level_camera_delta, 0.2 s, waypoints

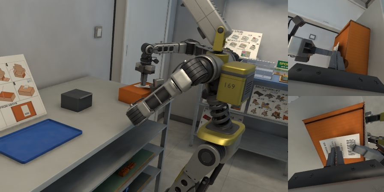R 40 447 1600, -2 100 1, 82 2 -57, 4. L 88 448 1560, -38 16 91, 15 98 -11, 0. Base. Camera 540, 3 31 95, 100 -10 0

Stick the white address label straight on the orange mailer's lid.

R500509501500500500503 L499499501502500501499 B500500499
